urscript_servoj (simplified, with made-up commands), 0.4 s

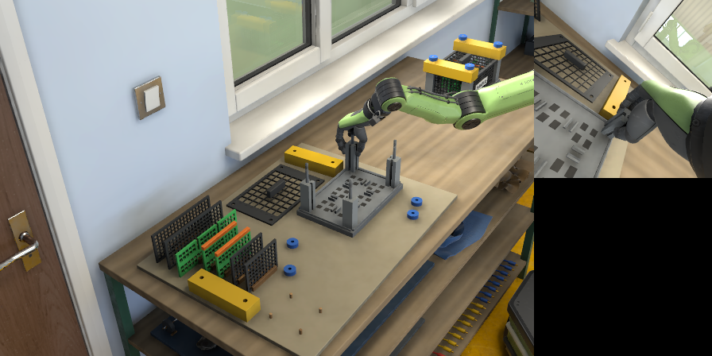R joints 48 49 65 -101 52, 504 -644 98, -4 -1 -100, 5 -100 1, 23, tips 15 27 124, 24 65 125, 6 64 126, -10 43 56. Torso joints 598. Base. Camera 1819 178 1037, -63 -55 -55, -63 78 -6
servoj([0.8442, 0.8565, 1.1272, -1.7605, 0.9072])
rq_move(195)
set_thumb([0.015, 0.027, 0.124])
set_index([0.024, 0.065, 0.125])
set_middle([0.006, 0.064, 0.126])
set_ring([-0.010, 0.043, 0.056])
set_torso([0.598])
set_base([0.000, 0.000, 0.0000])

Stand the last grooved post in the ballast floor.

servoj([0.8443, 0.8568, 1.1242, -1.7577, 0.9069])
rq_move(235)
set_thumb([0.016, 0.041, 0.120])
set_index([0.023, 0.058, 0.123])
set_middle([0.005, 0.059, 0.124])
set_torso([0.592])
set_base([0.000, 0.000, 0.0001])
